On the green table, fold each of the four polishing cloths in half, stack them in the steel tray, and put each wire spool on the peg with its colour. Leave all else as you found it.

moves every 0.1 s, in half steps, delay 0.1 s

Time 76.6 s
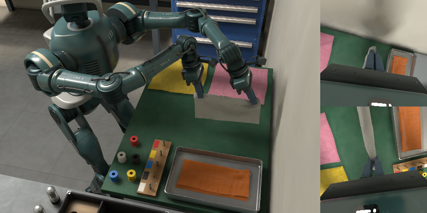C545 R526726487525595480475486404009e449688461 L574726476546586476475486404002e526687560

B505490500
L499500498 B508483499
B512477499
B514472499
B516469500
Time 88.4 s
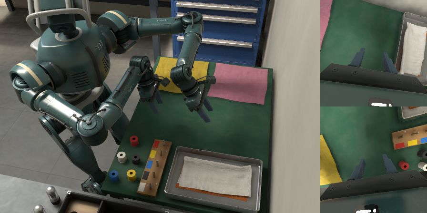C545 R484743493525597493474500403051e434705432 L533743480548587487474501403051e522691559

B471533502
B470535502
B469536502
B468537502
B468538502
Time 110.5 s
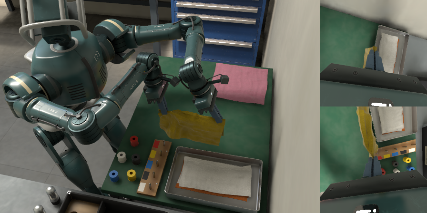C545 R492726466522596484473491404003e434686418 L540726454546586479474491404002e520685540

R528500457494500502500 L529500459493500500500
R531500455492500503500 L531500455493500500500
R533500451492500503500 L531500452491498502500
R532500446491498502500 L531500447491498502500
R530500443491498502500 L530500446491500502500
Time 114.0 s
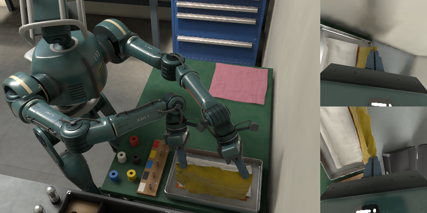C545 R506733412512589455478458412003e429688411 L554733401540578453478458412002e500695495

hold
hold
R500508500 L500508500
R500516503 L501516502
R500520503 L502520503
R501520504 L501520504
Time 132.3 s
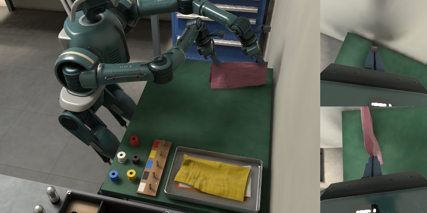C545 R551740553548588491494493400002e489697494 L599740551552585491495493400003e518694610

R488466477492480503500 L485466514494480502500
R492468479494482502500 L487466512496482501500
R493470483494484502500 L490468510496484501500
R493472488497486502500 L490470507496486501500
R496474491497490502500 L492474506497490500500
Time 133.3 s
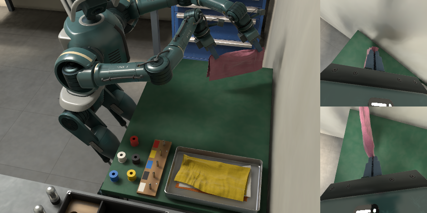C545 R547725546546589496517486402002e488689484 L594725556552585497517486402003e517686614

R500500500
hold
hold
hold
hold
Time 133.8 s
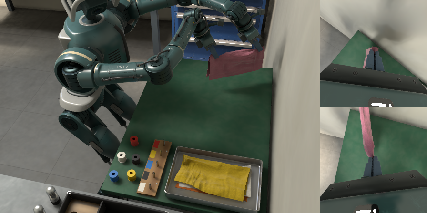C545 R547724546546589496517486402002e488688484 L594725556553585497517486403003e517686614

hold
hold
hold
hold
hold
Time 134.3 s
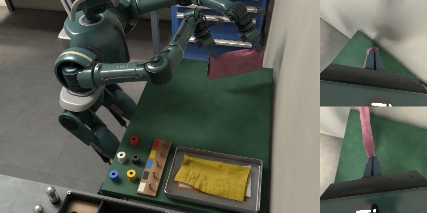C545 R547725546546589496517486402002e488688484 L594725556553585497517486402003e517686614

hold
hold
hold
hold
hold
B500497497
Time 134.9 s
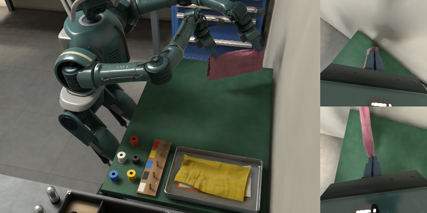C545 R547725546546589496517486402002e488688484 L594725556553585497517486402003e517686614

B501492490
B502486482
B502481474
B503476468
B503472463
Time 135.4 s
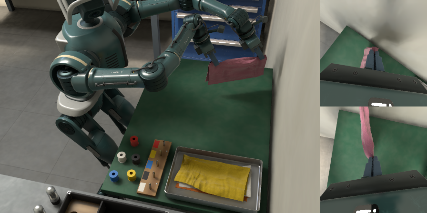C545 R546725531546589493511486402002e483688475 L593725537552585494511486402003e519686604

B503468459
B503466455
B503465454
B503465454
B503466455
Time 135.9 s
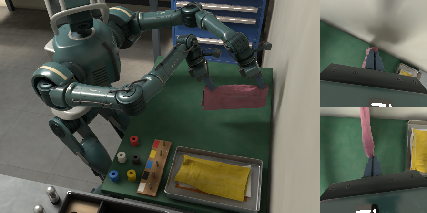C545 R536725492544589485495486401002e466689447 L584725490550585486495486401003e522686569

B503468458
B503471462
B503475467
B503480473
B502485480
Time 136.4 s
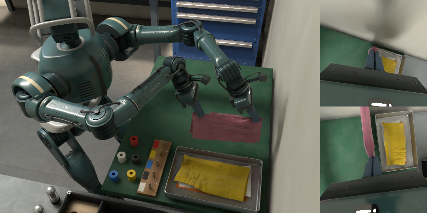C545 R523725459541589479480487403002e446689424 L570725450548585478481486403003e520686535

B501490487
hold
hold
hold
B500499499
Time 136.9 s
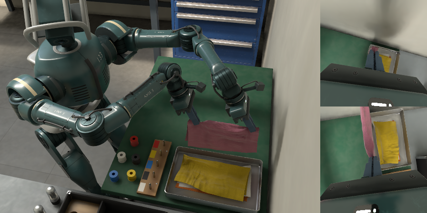C545 R519725452541589478477486404002e440689418 L566725442547585477478486404003e518686526

hold
hold
hold
hold
hold
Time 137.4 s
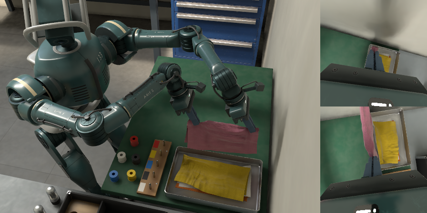C545 R519725452541589478477486404002e439688418 L566725441547585477477486404003e518686526

hold
hold
hold
hold
hold
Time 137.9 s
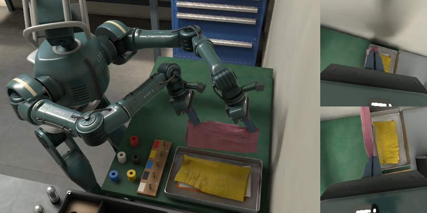C545 R519725452541589478477486404002e439688418 L566725441547585477477486404003e518686526

hold
hold
hold
hold
hold
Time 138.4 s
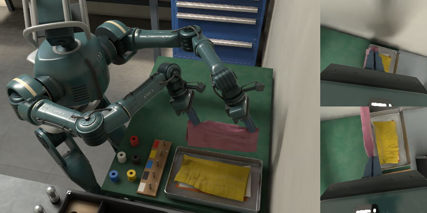C545 R519725452541589478477486404002e439689418 L566725441547585477477486404003e518686526

hold
hold
hold
hold
hold
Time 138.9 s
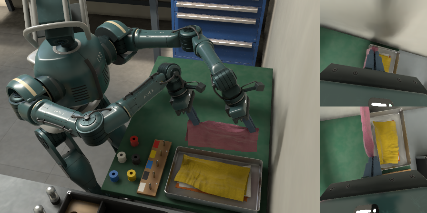C545 R519725452541589478477486404002e439689418 L566725441547585477477486404003e518686526

hold
hold
hold
hold
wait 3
R496500485498500501500 L495500486497500500500
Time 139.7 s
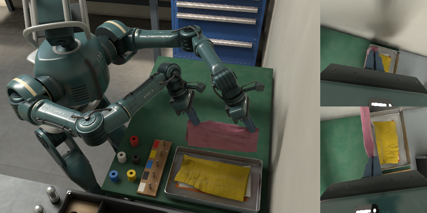C545 R519725452541589478477486404002e439689418 L566725441547585477477486404003e518686526

R491500472496500501500 L491500472496500501500
R490500463493500500500 L490500463494500502500
R489500458493500500500 L489500458494500502500
R488500457491500502500 L489500456491500502500
R487502452490500503500 L487502452490502500500
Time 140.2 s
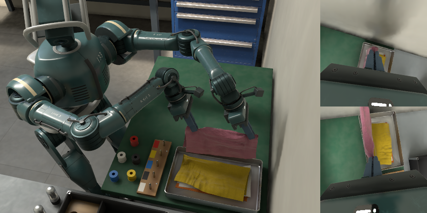C545 R517724444540588474477482404002e437688414 L564725434546585473478482404003e516686520

R488502450490500503500 L486502451491502502500
R488502450490500503500 L486502448490500503500
R488502450490502503500 L488502450490500503500
R486502451490502503500 L489502451488500501500
R487502452490500503500e480492480 L487502452488500501500
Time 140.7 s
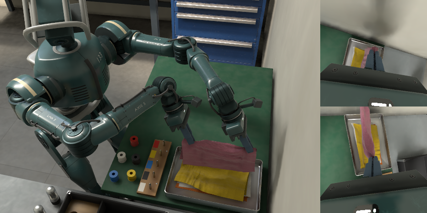C545 R513725429538586465477472407002e432688408 L560725419544583465478472407003e512688510

R490504453490500503500 L488504454490500503500
R491508457491500502500 L491508457490500503500
R491514462491500502500 L491512462490502503500
R492520466491500502500 L491520464491502502500
R492524469491500502500 L492526469491500502500
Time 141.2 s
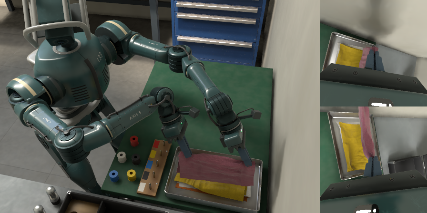C545 R510728417536583457478463410002e427688403 L557727407542580457478463410003e507691501

R493526473491500502500 L495526474491500502500
R496522481493500500500 L497522480493500500500
R497514490496500501500 L497514490
hold
L500498500
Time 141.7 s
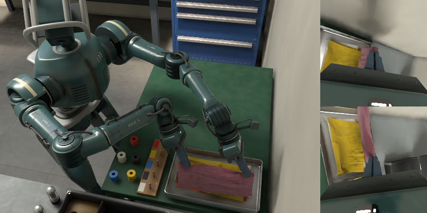C545 R509733412535581452479457412002e425691400 L555733402542578453479458412003e504695497

hold
hold
hold
hold
R503498500 L501500502
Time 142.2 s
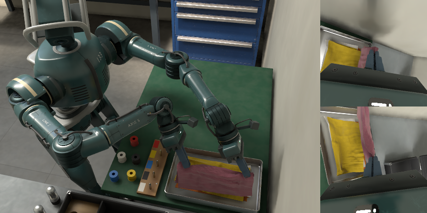C545 R508733412535581452478457412002e425691400 L555733402542578453479458412003e504695497

hold
hold
hold
hold
hold
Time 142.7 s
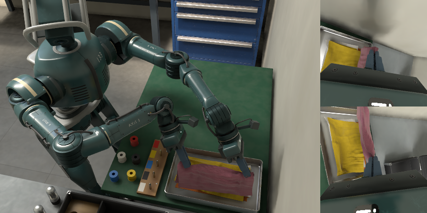C545 R509733412535581452478457412002e425691401 L555733402542578453479458412003e504695498

hold
hold
R500504507 L502502506
R502508513 L504506512
R505510516 L505510516
R505512516 L505512516
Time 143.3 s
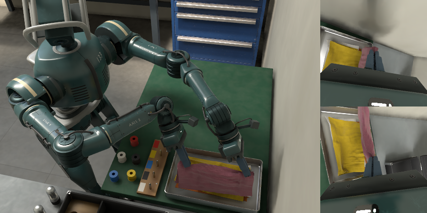C545 R509733414535581452479457412002e426691401 L556733403542578453479458412003e505695499

R503514518 L503514518
R503516518 L503516518
R504518519 L504518519
R505518521 L505520521
R505518524e511504512 L507520522
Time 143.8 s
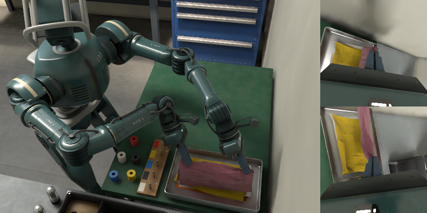C545 R510737418535581452478457412002e429693404 L557738408542578453479458412003e510697506

R505520524e512502513 L505518524
R506520525 L505518524
R505520524 L506520525
R503522525 L506522525
R505522524 L505522524
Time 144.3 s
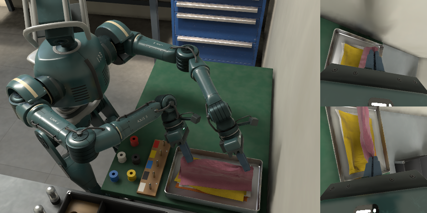C545 R512743425535581452478457412002e432695407 L559743415542578453479458412003e514699513

R506522525 L507522522
R505522524 L507522522
R504522522 L504524522
R505522521 L505524521
R505522521 L504522519
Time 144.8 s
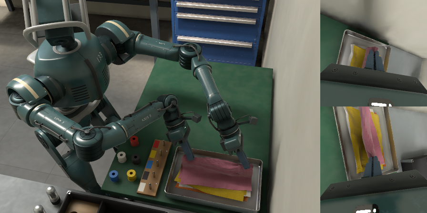C545 R513749431535581452478457412002e436698412 L560749421542578453479458412003e517702520

R504520519 L504520519
R503518518 L504520519
R503518518 L506518518
R503518518 L504516515
R504516515 L504514515
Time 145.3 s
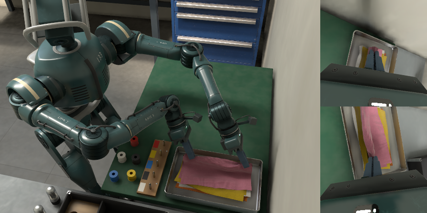C545 R515755437535581452478457412002e439702416 L561755426541578453479458412003e519704525

R504512515 L502514513
R503510510 L503512510
R502506506 L502506506
hold
L500500500
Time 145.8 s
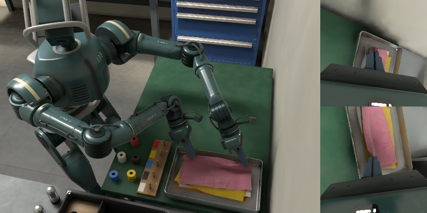C545 R516758440535581452478457412002e440704418 L562758430541578453479458412003e520705528

hold
R499500498
R498494494 L499494496
R497488490 L496488491
R496482488 L496482488
R495480484e493480488 L496480485
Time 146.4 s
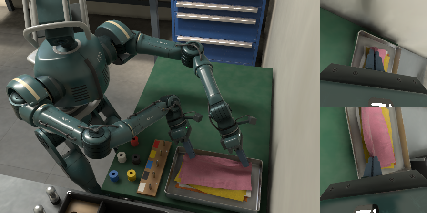C545 R515757439535581452479457412002e440703417 L562757429541578453479458412003e520705527

R496478481 L495476484
R494476482 L494476482
R495474479 L495476479
R496474478 L495476476
R495474476 L494474475
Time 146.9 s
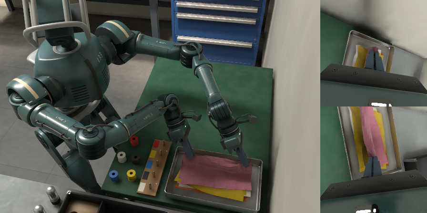C545 R514750433535581452479457412002e437699413 L560750423541578453479458412003e518702523

R494472475 L495474476
R494472475 L494474475
R494474475 L494474475
R495474474 L494476475
R495474474 L493476473
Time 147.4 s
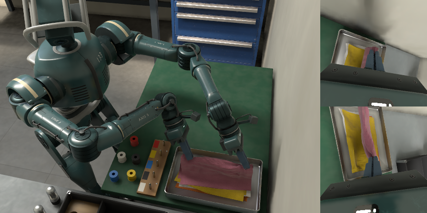C545 R512743427535581452479457412002e433695409 L559744417541578453479458412003e516699516

R494474475 L494476475
R494476475 L495476476
R495478476 L494478475
R495480476 L494482475
R495484476 L495486476
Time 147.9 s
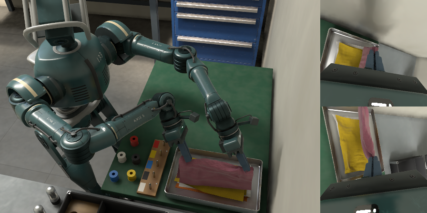C545 R510735420535581452478457412002e429692404 L557737409541578453479458412003e511696508

R495488476 L496490478
R496492481 L495492479
R495494484 L495494484
R497496490 L498498491
R500498497
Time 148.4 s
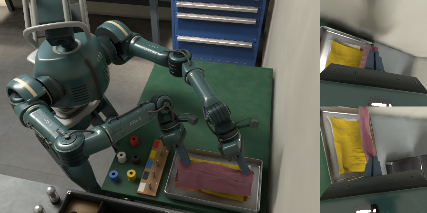C545 R509733414535581452479457412002e426691402 L556734404541578453479458412003e507695501

L500500500
L500500500
hold
hold
hold
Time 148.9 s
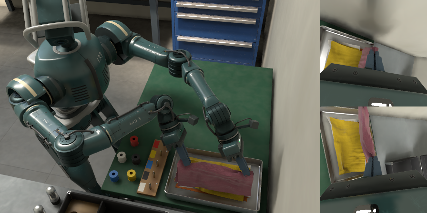C545 R509733414535581452478457412002e426691401 L556734404542578453479458412003e506695500

hold
hold
hold
hold
R500506500 L500506500
R500514500e500500500 L500512500
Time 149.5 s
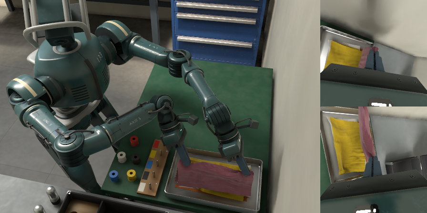C545 R509733414535581452478457412002e426691401 L556734404542578453479458412003e506695500

R501518502 L501516502
R500516503 L502518503
R501520504 L501520504
R501522504 L501520504
R502522506 L503518508
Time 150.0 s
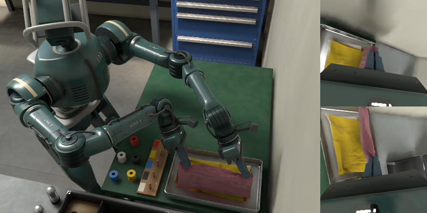C545 R509737415535581452479457412002e427692402 L556739405542578453479458412003e507697501

R503520510 L504520512
R504520515 L503520518
R503520518 L504518519
R504520519 L504518519
R505520521 L504518519
